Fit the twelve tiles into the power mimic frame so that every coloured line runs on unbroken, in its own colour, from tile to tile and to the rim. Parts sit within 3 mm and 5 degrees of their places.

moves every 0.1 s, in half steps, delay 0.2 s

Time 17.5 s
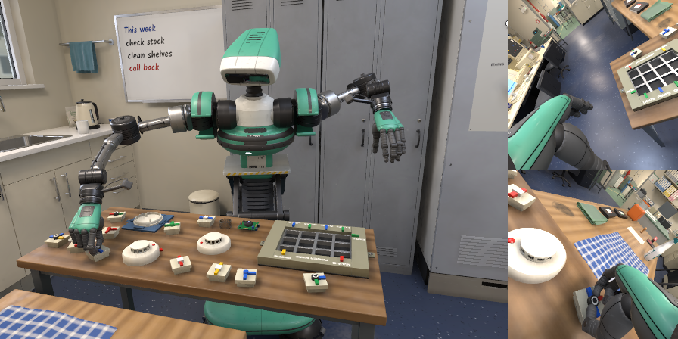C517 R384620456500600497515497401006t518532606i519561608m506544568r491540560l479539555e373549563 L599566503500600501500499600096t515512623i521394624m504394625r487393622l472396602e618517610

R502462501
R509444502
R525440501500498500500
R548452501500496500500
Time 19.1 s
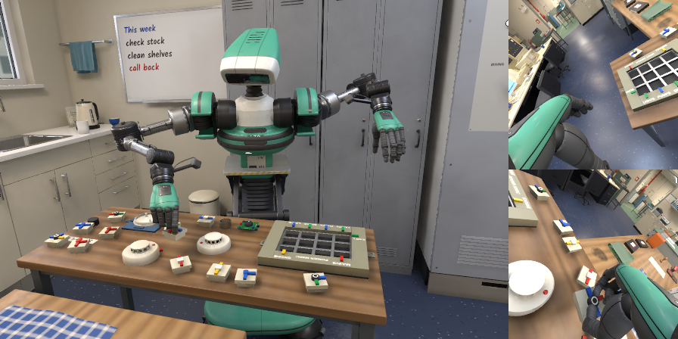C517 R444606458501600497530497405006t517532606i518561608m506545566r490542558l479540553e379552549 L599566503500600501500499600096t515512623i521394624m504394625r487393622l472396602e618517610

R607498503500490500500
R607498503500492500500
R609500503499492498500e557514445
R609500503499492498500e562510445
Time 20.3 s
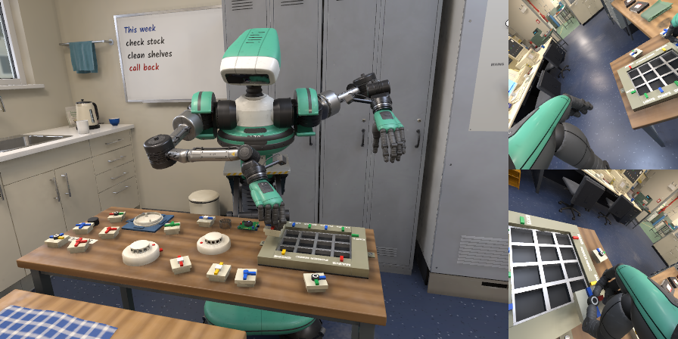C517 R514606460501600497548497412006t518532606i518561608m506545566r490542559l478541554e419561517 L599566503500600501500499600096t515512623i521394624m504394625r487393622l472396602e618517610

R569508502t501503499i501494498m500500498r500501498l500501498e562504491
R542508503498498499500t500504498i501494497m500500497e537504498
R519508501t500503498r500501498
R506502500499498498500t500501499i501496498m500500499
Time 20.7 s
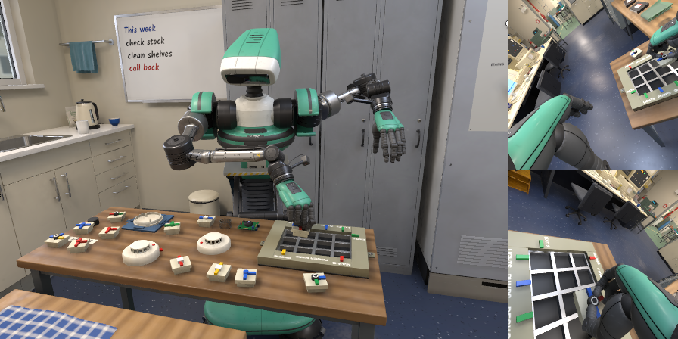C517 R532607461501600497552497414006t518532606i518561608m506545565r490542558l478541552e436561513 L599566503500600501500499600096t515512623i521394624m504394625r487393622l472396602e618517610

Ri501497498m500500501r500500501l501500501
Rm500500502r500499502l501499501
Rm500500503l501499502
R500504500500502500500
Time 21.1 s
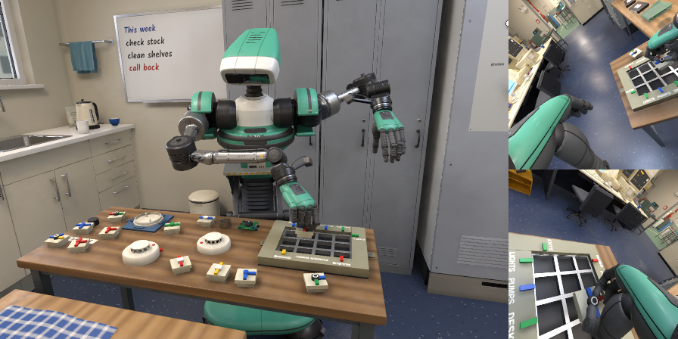C517 R533608461502600497552496415006t518532606i518561608m506545564r490543557l478541552e439562513 L599566503500600501500499600096t515512623i521394624m504394625r487393622l472396602e618517610

R502510501501504498500
R502516501501506496500
R502520501501506496500
R502522501501504496500
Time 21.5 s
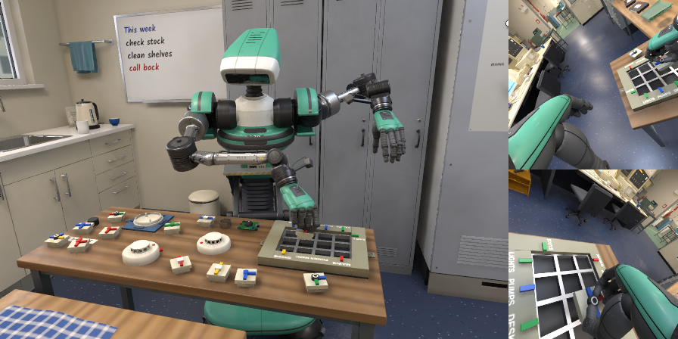C517 R534610461503600497551496414006t518532606i518561608m506545566r490542559l479540554e439562513 L599566503500600501500499600096t515512623i521394624m504394625r487393622l472396602e618517610

R502518501
R500512500
R500508500
R501504502
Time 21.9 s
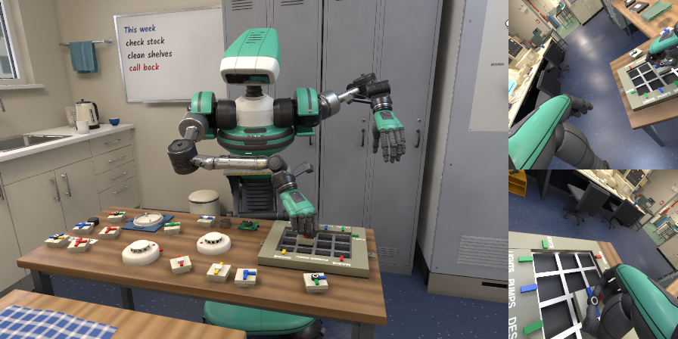C517 R534614461505600498548495413006t518532606i518561608m506545566r490542559l479540554e439565514 L599566503500600501500499600096t515512623i521394624m504394625r487393622l472396602e618517610

R499502504
R501500502
R503500497
R501500498
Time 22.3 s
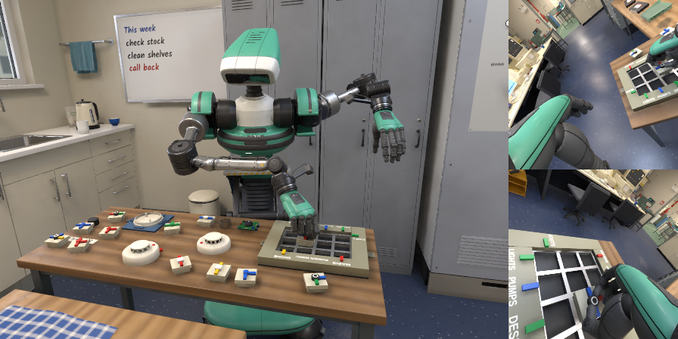C517 R534615461505600498548495413006t518532606i518561608m506545566r490542559l479541554e439566514 L599566503500600501500499600096t515512623i521394624m504394625r487393622l472396602e618517610

R496500501
R494500502
R499500496
R501500498
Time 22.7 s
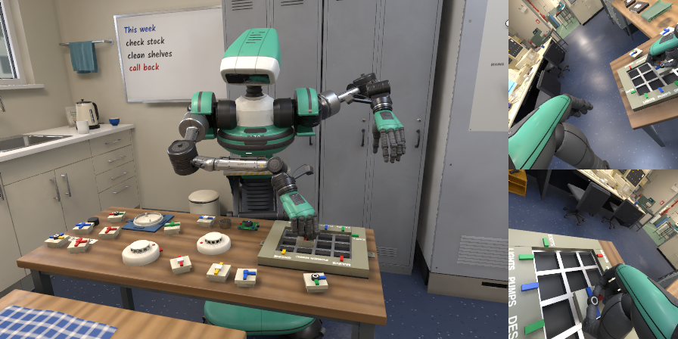C517 R534615461505600498548495413006t518532606i518561608m506545566r490542559l479541554e439566514 L599566503500600501500499600096t515512623i521394624m504394625r487393622l472396602e618517610

R501500504
R501502504
R502502499
R501500498
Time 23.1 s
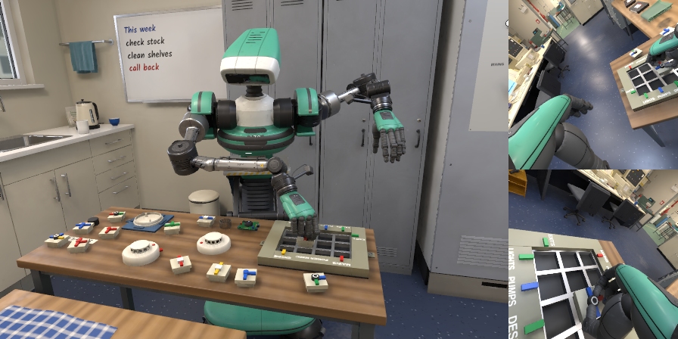C517 R534615461505600498548495413006t518532606i518561608m506545566r490542559l479541554e439566515 L599566503500600501500499600096t515512623i521394624m504394625r487393622l472396602e618517610

R496500501
hold
R499500496
R501502496
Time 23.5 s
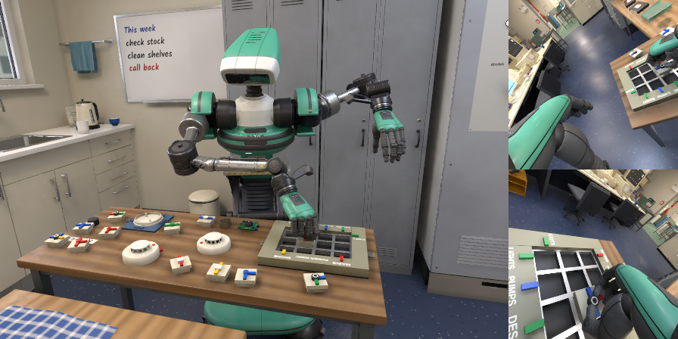C517 R534616461505600498548495413007t518532606i519561608m506545566r490542559l479541554e439566515 L599566503500600501500499600096t515512623i521394624m504394625r487393622l472396602e618517610

R502504499
R501510502i500496499
R501514502t500502499
R501510502i500495498m500500499l500500499
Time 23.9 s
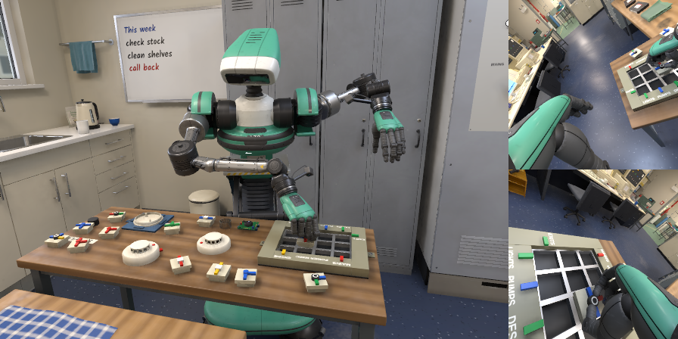C517 R534616461505600498548495413007t518532606i519561608m506545566r490542559l479541554e439567515 L599566504500600501500499600096t515512623i521394624m504394625r487393622l472396602e618517610

R498504501r499501499l500501499
R498502501m500500498
Rt500503498m500500498r500501498l500501499
Rt500504498i501494497l500500499
Rt500502499i500497499r500500499
Rt500499500i500499500m500500501r500500501l500500501
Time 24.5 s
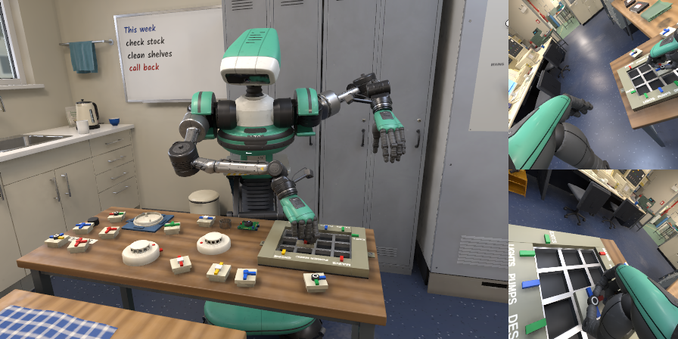C517 R534618461505600498549495413006t518532606i518561608m506545564r490543557l478542552e439567515 L599566503500600501500499600096t515512623i521394624m504394625r487393622l472396602e618517610

Ri500501500
Rt500498500i500502500
Rt500497501i500503500
Rt500496501i500503500
Rt500492502i499508500m500499504r500500502l501499502
R500502500t499491502m500500506r500500503l501498503
Rt499491502i499504500m500500506r500498505l500500503
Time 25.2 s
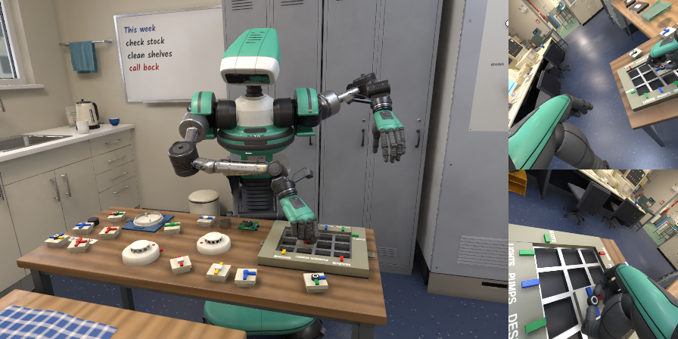C517 R534618461505600498548495413011t518529606i518565608m506545565r490543558l478542553e439567515 L599566503500600501500499600096t515512623i521394624m504394625r487393622l472396602e618517610

Rt499493501m500500505r500499503l500499504
Rt499495500l501499503
Rm500499502r500500502l501499503
R501496502
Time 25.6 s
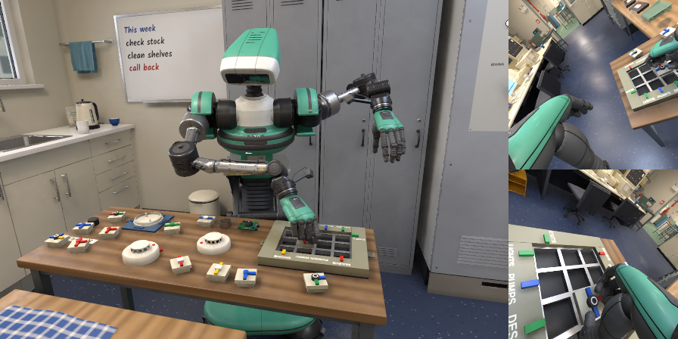C517 R534618461505600498548496413021t517521606i517570608m506544572r490541563l478540557e439567515 L599566503500600501500499600096t515512623i521394624m504394625r487393622l472396602e618517610

R500482500t500499500m500500501e496486495
R490468501500502500500t501502501r500499501
R472456506501504502500t501504500r500499501
R449462512499510502500t501504500
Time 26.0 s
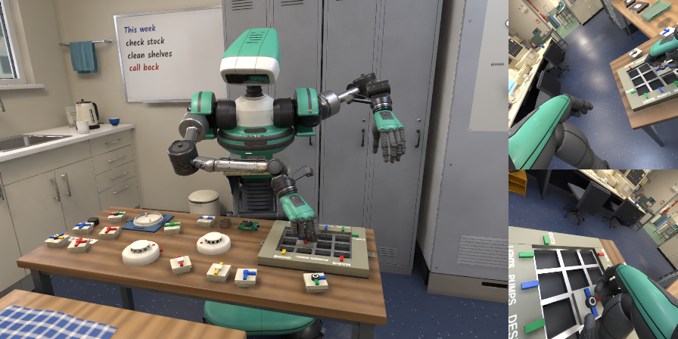C517 R534616461505600498548496413023t516519606i517570608m506543574r490541565l479539559e439566515 L599566503500600501500499600096t515512623i521394624m504394625r487393622l472396602e618517610

R422476518499516504500r500500501
R402490521499520504500
R394496523501522504500t500501500e413496522
R391500524501522502500e412494529
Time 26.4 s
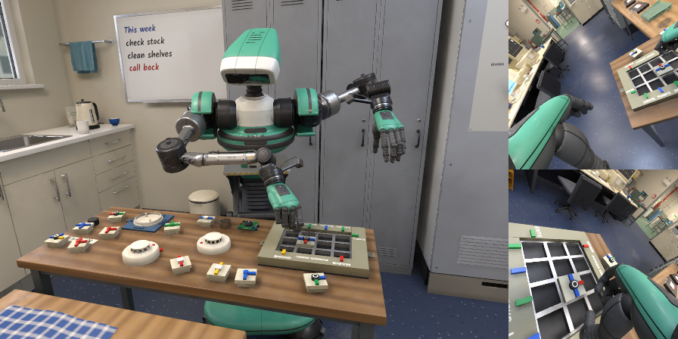C517 R521609464502600497540496409019t517523606i517570608m506544574r490540566l479539560e430564515 L599566503500600501500499600096t515512623i521394624m504394625r487393622l472396602e618517610

R389500525501522502500e413494537
R389500525502522501500e417494544
R390500522502522501500e420492549
R390500522501522502500e421488553
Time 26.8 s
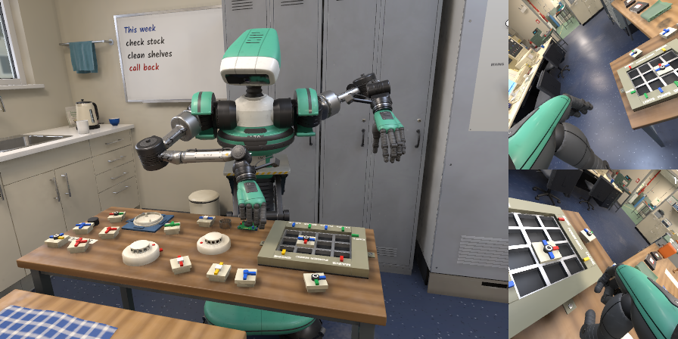C517 R497609469501600496525496403018t517524606i517570608m506544574r490541566l479539560e411563521 L599566503500600501500499600096t515512623i521394624m504394625r487393622l472396602e618517610

R391500524501522502500e425484558
R391500524500522500500e429482565
R390500522500522500500e433478571
R391502524502522501500e439474571
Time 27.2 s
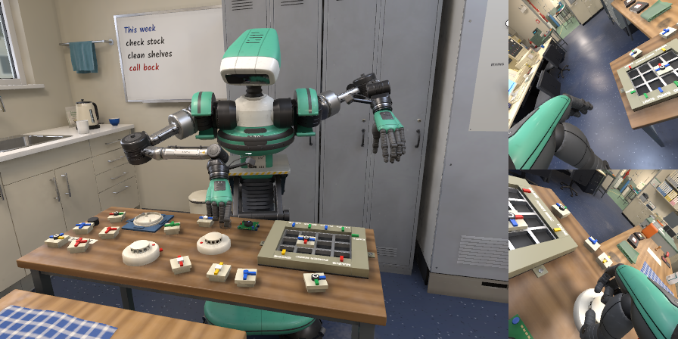C517 R474609473500600496509496400018t517524606i517570608m506544574r490541566l479539560e394561533 L599566503500600501500499600096t515512623i521394624m504394625r487393622l472396602e618517610

R391500524502522501500e446468573
R390500522501522502500
R392498522500522500500
R392498524500522500500
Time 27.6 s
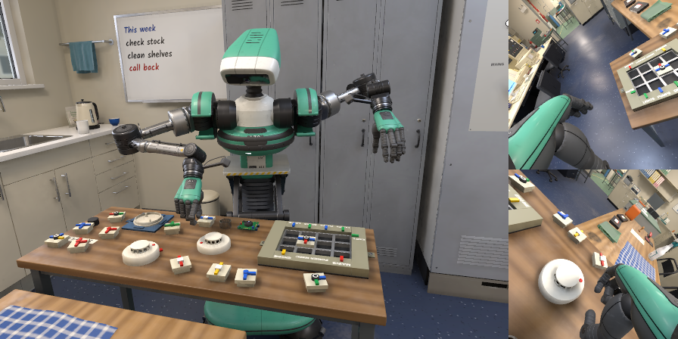C517 R450609478500600496492496400018t517524606i517570608m506544574r490541566l479539560e380555549 L599566503500600501500499600096t515512623i521394624m504394625r487393622l472396602e618517610

R391500524500522500500
R390500522501522502500
R392500522502522501500
R392500522502522499500
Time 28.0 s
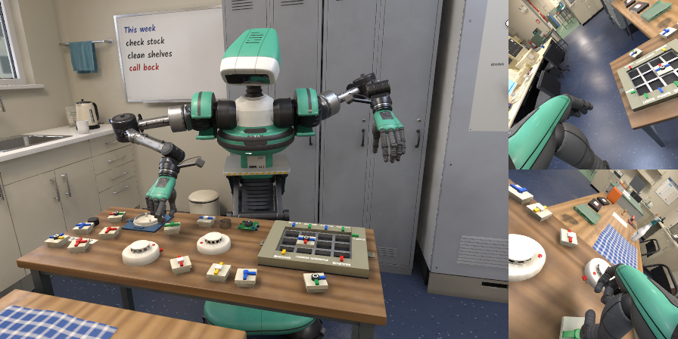C517 R426609483499600496476496403018t517524606i517570608m506544574r490541566l479539560e372547567 L599566503500600501500499600096t515512623i521394624m504394625r487393622l472396602e618517610

R391498524500522500500
R391498524500522500500
R392500524500522500500
R392500522501524502500e503478549
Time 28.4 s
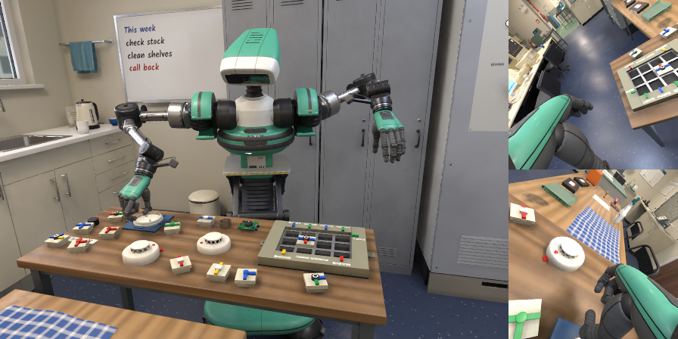C517 R402609488499600497460497408018t517524606i517570608m506544574r490541566l479539560e370538582 L599566503500600501500499600096t515512623i521394624m504394625r487393622l472396602e618517610

R392500522501524502500
R392498522498522501500
R391500524500522500500
R394500521500520500500
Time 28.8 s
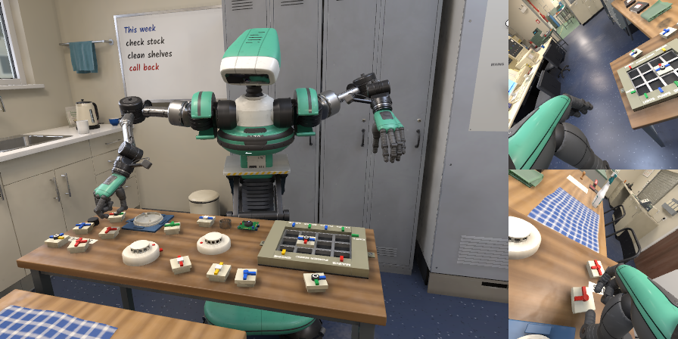C517 R379609493498600497445497416018t517524606i517570608m506544574r490541566l479539560e371532592 L599566503500600501500499600096t515512623i521394624m504394625r487393622l472396602e618517610

R402502519500520500500
R422504518501516502500
R449504512501510502500
R474504505500506500500
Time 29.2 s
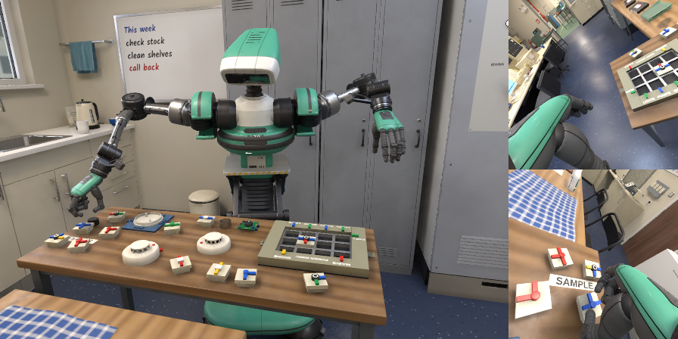C517 R359609497498600497434497425018t517524606i517570608m506544574r490541566l479539560e372529597 L599566503500600501500499600096t515512623i521394624m504394625r487393622l472396602e618517610

hold
R500500500
hold
hold
R501506498
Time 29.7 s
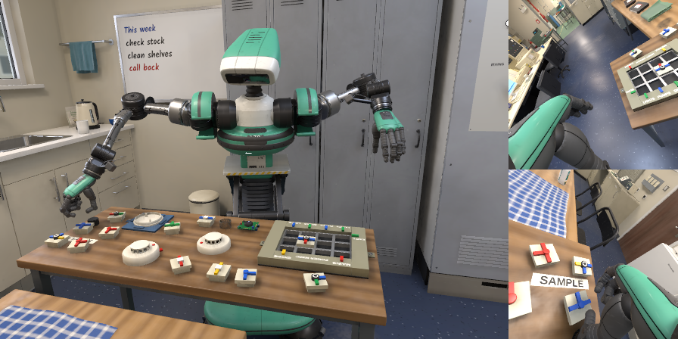C517 R352610499498600498430497428018t517524606i517570608m506544574r490541566l479539560e372529597 L599566503500600501500499600096t515512623i521394624m504394625r487393622l472396602e618517610

R501514496501502502500
R501526496499504502500
R501532496498506501500
R501532498500504500500
R499528498
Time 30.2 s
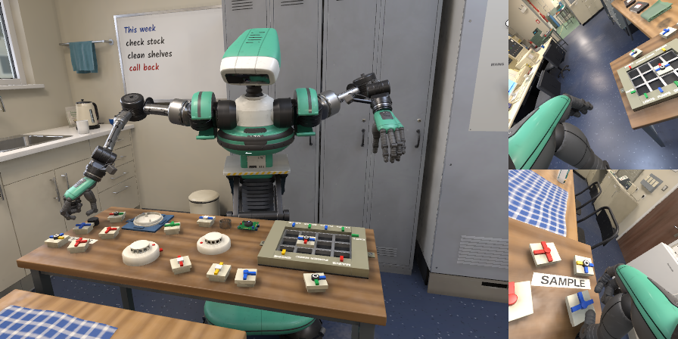C517 R352613498497600497430496429018t517524606i517570608m506544574r490541566l479539560e372530595 L599566503500600501500499600096t515512623i521394624m504394625r487393622l472396602e618517610

R500520500
R500512500
hold
hold
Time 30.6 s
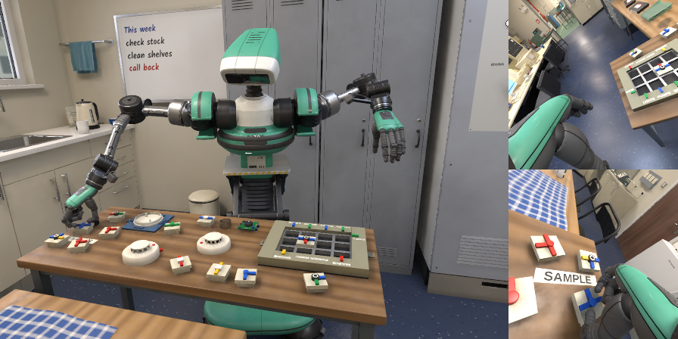C517 R352619498497600498428496430018t517524606i517570608m506544574r490541566l479539560e371532593 L599566503500600501500499600096t515512623i521394624m504394625r487393622l472396602e618517610

hold
Rt500502501i500497500
Rt501504500i501495500
Ri501495500
Rt500503500i500495500
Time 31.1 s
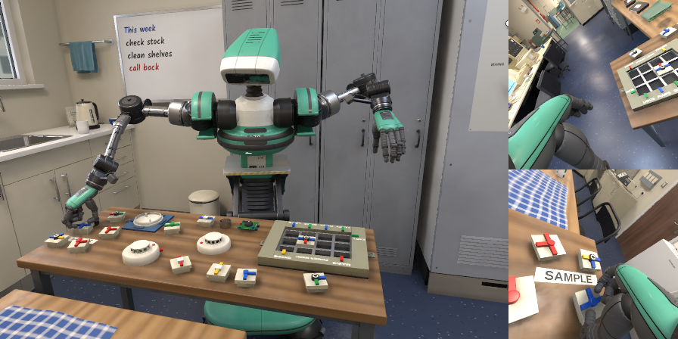C517 R352620498497600498428496430017t517525606i517569608m506544574r490541566l479539560e371532592 L599566503500600501500499600096t515512623i521394624m504394625r487393622l472396602e618517610

Rt500502500i500495500
Rt500501501i501495500
Rt500497500i501495500
Ri501495500
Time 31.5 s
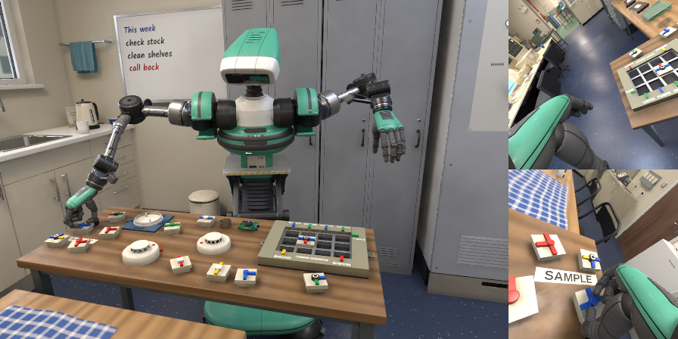C517 R352620498497600498428496430010t517528606i518562608m506544574r490541566l479539560e371532592 L599566503500600501500499600096t515512623i521394624m504394625r487393622l472396602e618517610

Rt500501499i500499499
Rt500505499i500498498m500500498r500500498l500500499
Rt501508498i501496497m500500497r500500497l500500497
Rm500500497
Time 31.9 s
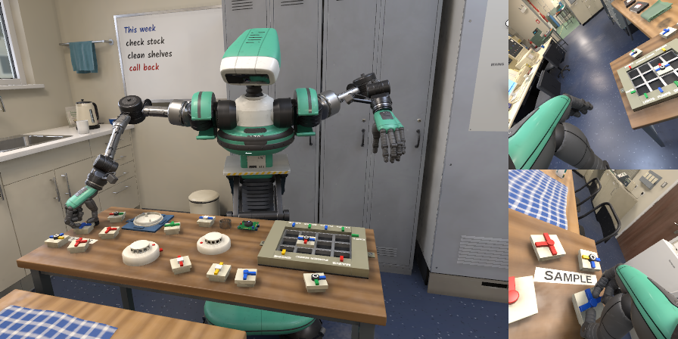C517 R352620498497600498428496430009t517527606i519559608m506544574r490541566l479539560e371532592 L599566503500600501500499600096t515512623i521394624m504394625r487393622l472396602e618517610

Ri501495498m500500497r500500497l501500497
Rt500501500i500497499m500500497r500500497l501501498
Ri500498500m500500497l500501498
Ri500497499m500500497r500501497l500500498
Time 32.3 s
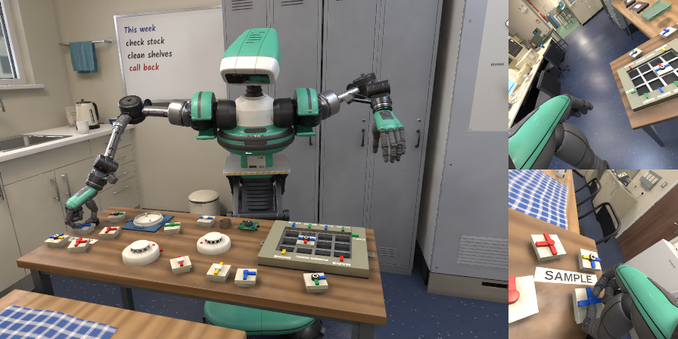C517 R352620498497600498428496430005t518532606i519559607m506544571r490540563l479539557e371532592 L599566503500600501500499600096t515512623i521394624m504394625r487393622l472396602e618517610

Rl500500498
R500498500
R500488500
R502472499
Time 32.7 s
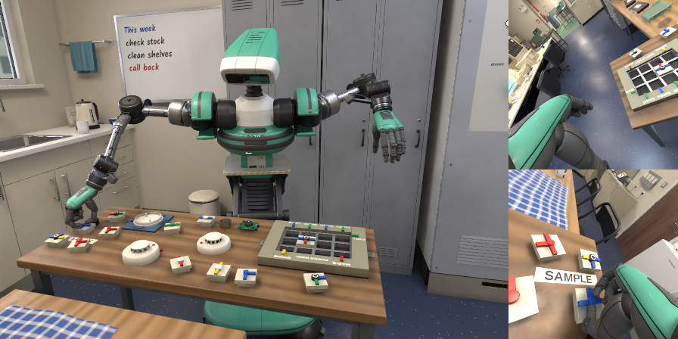C517 R352620498497600497428496430005t518532606i518558608m506544567r490541559l479540554e371532592 L599566503500600501500499600096t515512623i521394624m504394625r487393622l472396602e618517610

R506452500t499501499i501496498m500500499e504494522
R516440500500498500500t499502499i501495498r499501499l500501500
R538446496500490500500
R566464490500484500500m500501499l500501499
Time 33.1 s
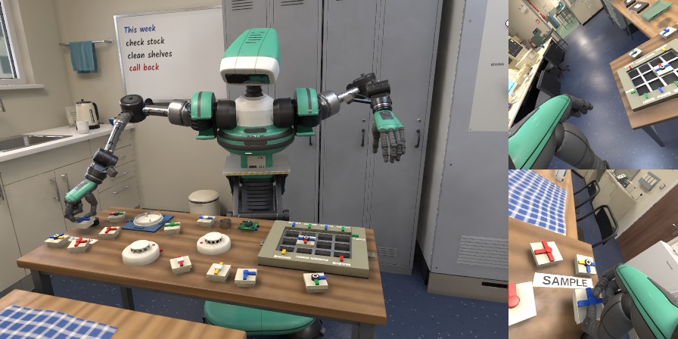C517 R353613498497600497428496430005t518532606i518558608m506544566r490541559l479540553e371531595 L599566503500600501500499600096t515512623i521394624m504394625r487393622l472396602e618517610

R588482488500478500500t500502499
R602496486502474499500
R608500486502474499500i501494497m500500499r500500499
R610500486499474498500
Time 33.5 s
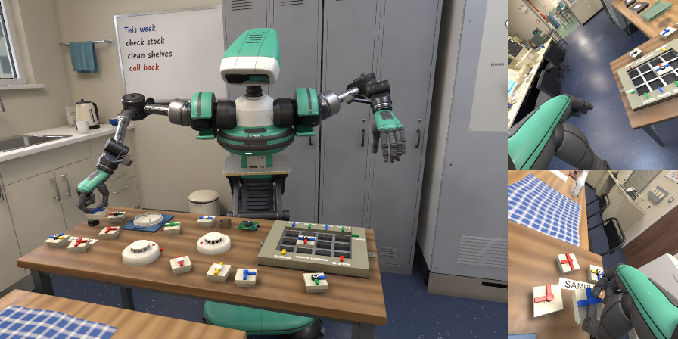C517 R368606496497600497438496422004t518532606i518558608m506545565r490542558l478541552e372529597 L599566503500600501500499600096t515512623i521394624m504394625r487393622l472396602e618517610

R610500486499474498500t499502498m500500499r500501499l500500499
R608500486500474500500t499503498i501493496m500500499r500501499
R608500484500472500500
R608502484500472500500i501494496m500500499
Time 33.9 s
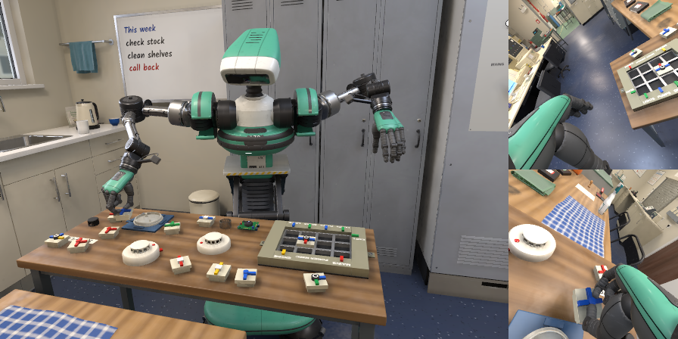C517 R392606493498600496455496411004t518532606i518558608m506545564r490543557l478541552e371532593 L599566503500600501500499600096t515512623i521394624m504394625r487393622l472396602e618517610

R610500486499474498500r500500499
R610500486499474498500
R608500486502472499500
R608500484502472499500i501493496
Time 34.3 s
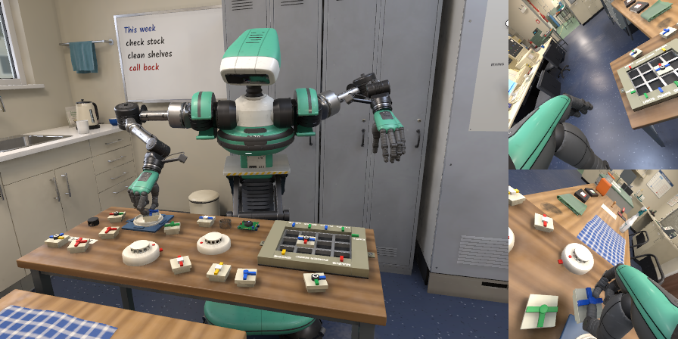C517 R416606489499600496473496404004t518533606i518559608m506545563r490543556l478541551e370537582 L599566503500600501500499600096t515512623i521394624m504394625r487393622l472396602e618517610

R608500484499474498500t499503498
R608500486499474498500e524538421
R608500486500474500500
R610498484498474501500
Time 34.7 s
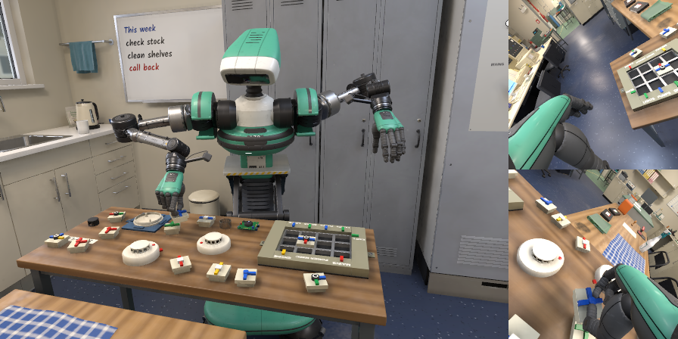C517 R439606486500600496493496400004t518533606i518559608m506545563r490543556l478541551e372547567 L599566503500600501500499600096t515512623i521394624m504394625r487393622l472396602e618517610

R610500486499474498500
R608500486499472498500
R608500484500472500500e558526424
R608500484500474500500e562520425
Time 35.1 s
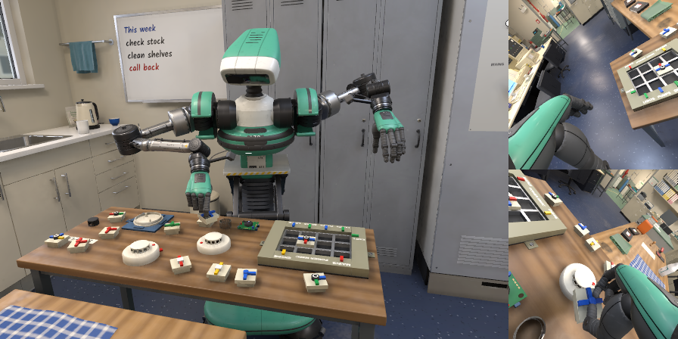C517 R463606483500600496513496401004t517533606i518559608m506545563r490543556l478541551e380556549 L599566503500600501500499600096t515512623i521394624m504394625r487393622l472396602e618517610

R608498484499474498500e568518431
R608498486499474498500e570518439
R608496486499474498500e576514444
R608500486499474498500e579510447
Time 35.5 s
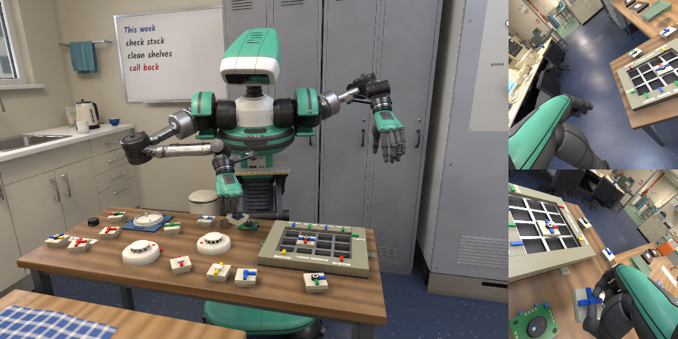C517 R487606480501600497532496405004t517533606i518559608m506545563r490543556l478541551e394561533 L599566503500600501500499600096t515512623i521394624m504394625r487393622l472396602e618517610

R608500484499474498500
R606500485498474499500
R594504486498476499500
R578510491499480498500
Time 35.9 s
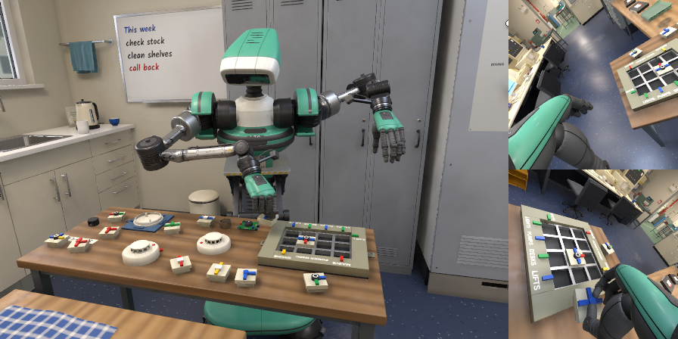C517 R510606477502600497550497414004t517533606i518559608m506545563r490543556l478541551e411563521 L599566503500600501500499600096t515512623i521394624m504394625r487393622l472396602e618517610

R548514493499488498500
R524514495
R506510498499498498500
R500502500
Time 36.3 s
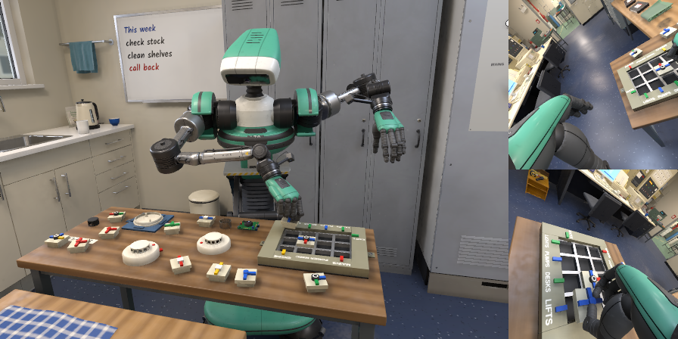C517 R524608475502600497560496420004t517533606i518559608m506545563r490543556l478541551e424565516 L599566503500600501500499600096t515512623i521394624m504394625r487393622l472396602e618517610

hold
hold
R499508498499496496500
R499518498498492492500e485504506
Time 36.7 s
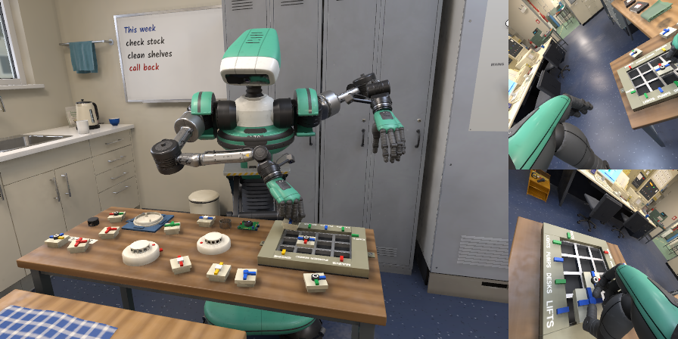C517 R525609475503600497561496421004t517533606i518559608m506545563r490543556l478541551e425566516 L599566503500600501500499600096t515512623i521394624m504394625r487393622l472396602e618517610

R498522499
R498520501499498498500
R501516502
R501508504
